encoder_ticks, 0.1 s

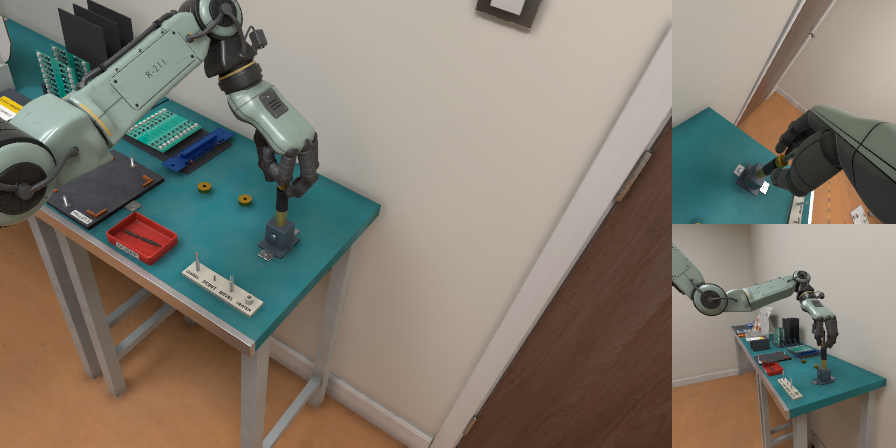R joints 17 31 76 -38 -102 79, 617 -296 151, 0 0 -100, -28 -96 0, 26, tips 19 34 148, 30 78 150, 8 79 150, -14 50 74. Torso joints 717. Camera -31 -483 702, 72 10 -69, 25 -96 13
2246,2397,2909,1616,885,2947,26,19,34,148,30,78,150,8,79,150,-14,50,74,717

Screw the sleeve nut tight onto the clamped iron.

2263,2334,3014,1659,980,2746,25,19,34,148,30,78,150,8,78,149,-14,49,79,717
